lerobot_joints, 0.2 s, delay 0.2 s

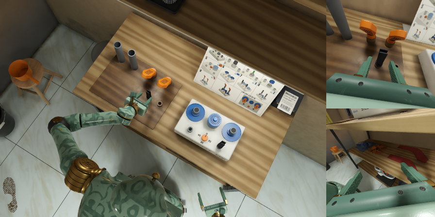R joints -25 20 4 84 132 -53 72, 287 -258 702, 68 63 -37, 70 -71 5, 110. L joints 35 58 -58 115 20 -61 -93, 525 284 895, 81 -2 -59, -3 -100 0, 48. Torso joints 355. Base. Camera 144 -47 2266, 26 15 -95, 51 -86 0
{"right_j1.pos": -25.3, "right_j2.pos": 20.5, "right_j3.pos": 3.5, "right_j4.pos": 83.7, "right_j5.pos": 131.8, "right_j6.pos": -52.9, "right_j7.pos": 71.5, "right_grip.pos": 100, "left_j1.pos": 34.8, "left_j2.pos": 58.0, "left_j3.pos": -58.4, "left_j4.pos": 114.9, "left_j5.pos": 20.1, "left_j6.pos": -61.3, "left_j7.pos": -92.8, "left_grip.pos": 44, "t1.pos": 354.8, "forward.pos": 0.0, "left.pos": 0.0, "turn_left.pos": 0.0}

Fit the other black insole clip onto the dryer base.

{"right_j1.pos": -25.3, "right_j2.pos": 20.5, "right_j3.pos": 3.5, "right_j4.pos": 83.7, "right_j5.pos": 131.8, "right_j6.pos": -52.9, "right_j7.pos": 71.5, "right_grip.pos": 100, "left_j1.pos": 36.9, "left_j2.pos": 54.4, "left_j3.pos": -59.8, "left_j4.pos": 107.3, "left_j5.pos": 18.3, "left_j6.pos": -55.4, "left_j7.pos": -96.6, "left_grip.pos": 44, "t1.pos": 354.8, "forward.pos": 0.0, "left.pos": -0.1, "turn_left.pos": 0.0}
